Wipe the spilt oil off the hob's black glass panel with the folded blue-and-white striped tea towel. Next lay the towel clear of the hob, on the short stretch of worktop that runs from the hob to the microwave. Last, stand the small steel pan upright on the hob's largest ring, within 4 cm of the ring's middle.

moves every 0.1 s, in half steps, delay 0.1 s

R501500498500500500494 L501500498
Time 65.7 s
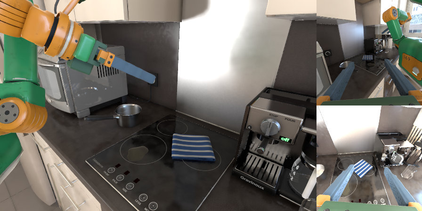C524 R493525344571549550556502417080e425497358 L356539396600507494494493400080e296563357

R509510505499500502500
R523526516498500503487
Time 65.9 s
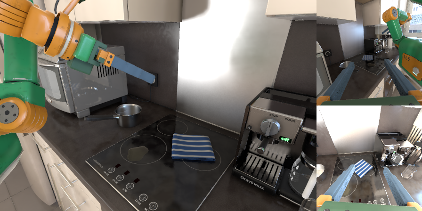C524 R493525345571549550556502417074e425497358 L356539396600507494494493400080e296563357

R541546529495500506500
R555560540493500509490
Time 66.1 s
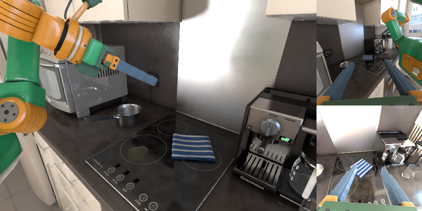C524 R496529347571551549556502417064e427497360 L356539396600507494494493400080e296563357

R562568544493500509500
R564570545493500509490
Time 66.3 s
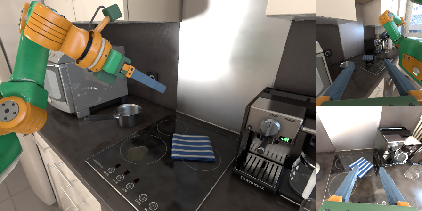C524 R503536352568555548556501417054e431500363 L356539396600507494494493400080e296563357

R563570547493500509500
R561570545493500509490
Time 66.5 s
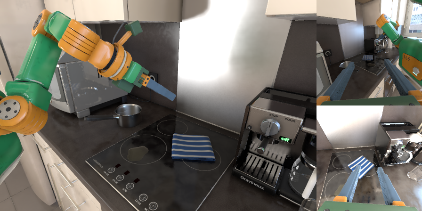C524 R510543358566559546557501418044e436503367 L356539396600507494494493400080e296563357

R561570545493500509500
R563570547493500509490
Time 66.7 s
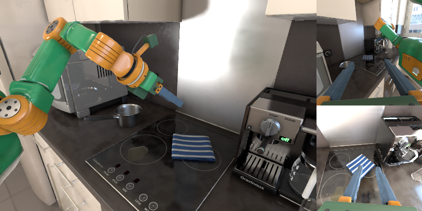C524 R516551363563563544557501418034e441507370 L356539396600507494494493400080e296563357

R563568547493500509500
R560568547493500509489
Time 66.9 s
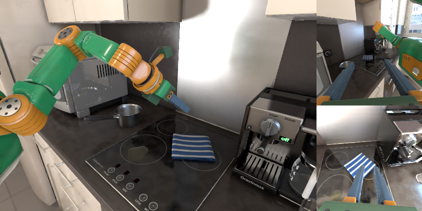C524 R523558368561567543557501418024e446512372 L356539396600507494494493400080e296563357

R560568547494500508500
R563568547494500508494
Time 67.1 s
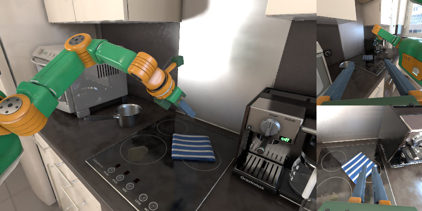C524 R530566373558571541557501418013e450516373 L356539396600507494494493400080e296563357

R563568547493500509500
R561570548493500509495
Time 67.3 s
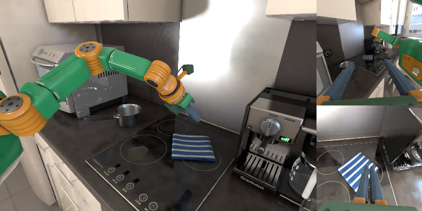C524 R537573379555574539557501418004e455521373 L356539396600507494494493400080e296563357

R553574539493500505500
R542582531496500502500 L498500496
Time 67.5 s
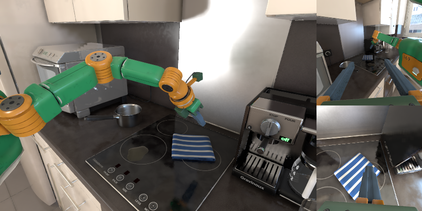C524 R543581384552577536557500418000e461527372 L356539396600507494494493400080e296563357

R527578521
R517564511
